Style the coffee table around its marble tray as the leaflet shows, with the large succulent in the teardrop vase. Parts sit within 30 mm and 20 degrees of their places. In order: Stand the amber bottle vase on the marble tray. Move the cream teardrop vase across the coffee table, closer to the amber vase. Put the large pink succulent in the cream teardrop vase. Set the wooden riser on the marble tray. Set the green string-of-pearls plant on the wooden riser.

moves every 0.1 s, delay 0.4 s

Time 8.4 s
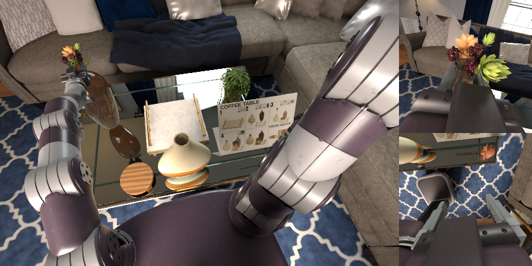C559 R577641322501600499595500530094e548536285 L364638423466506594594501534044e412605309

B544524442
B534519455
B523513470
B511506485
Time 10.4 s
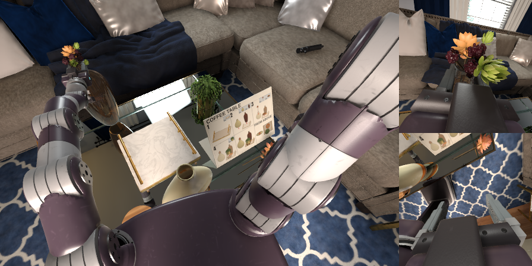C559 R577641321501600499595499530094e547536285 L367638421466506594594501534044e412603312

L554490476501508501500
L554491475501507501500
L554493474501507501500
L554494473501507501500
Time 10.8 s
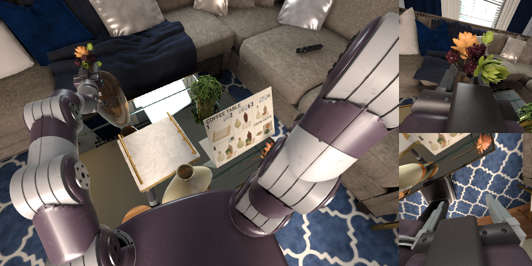C559 R577641321501600499595500530094e547536285 L383635415472507596596500528044e419589310

L554496473501507500500
L553500474501507500500
L548507478501507501500
L541515482501507501500
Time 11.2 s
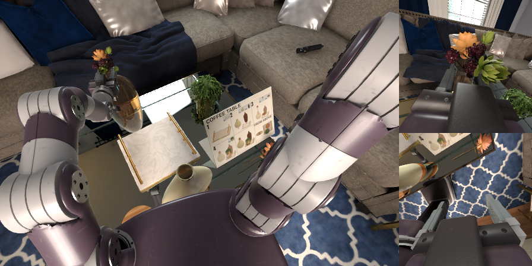C559 R577641322501600499595500530094e547536285 L405632405482507598598500518044e428578305

L525519489
L511521495500503500500
L502517498
L500512498
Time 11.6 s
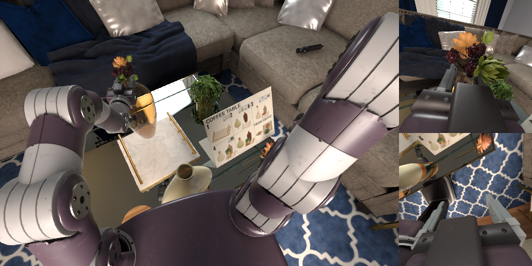C559 R577641322501600499595500530094e546536285 L428633395492507599600500508044e436573301

L500509497501500500500
L501507498
L500505498
hold
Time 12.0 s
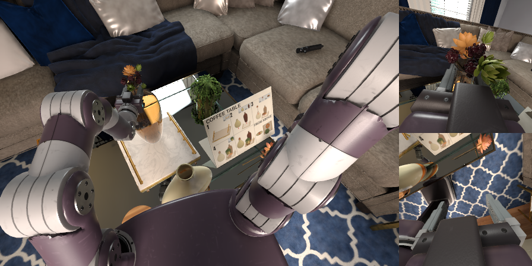C559 R577641322501600499595500530094e547536285 L432642393496507600600501504044e438578304

hold
hold
L500499499501500500500
hold
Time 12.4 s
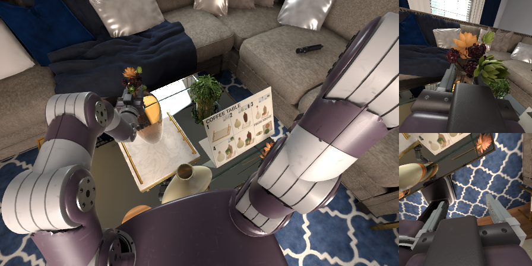C559 R577641322500600500595500530094e546536286 L432643394496506600600501504044e438580306

hold
L500499499
hold
L500498499
hold
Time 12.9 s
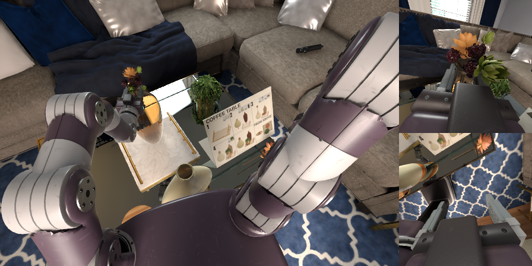C559 R577641322501600499595500530094e547536286 L432643394496505600600500504044e438580306

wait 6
L500500499500500500531
L500503499499500500500
L501507498498500500500
hold
hold
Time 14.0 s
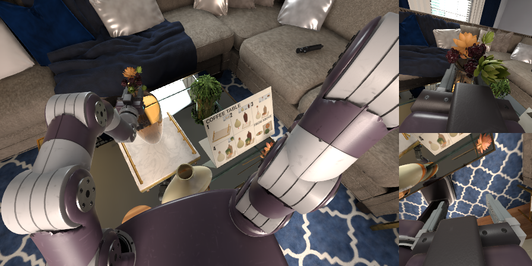C559 R577641322501600499595500530094e547536285 L432643393496505600600500504044e438580305

L499503499
hold
hold
hold
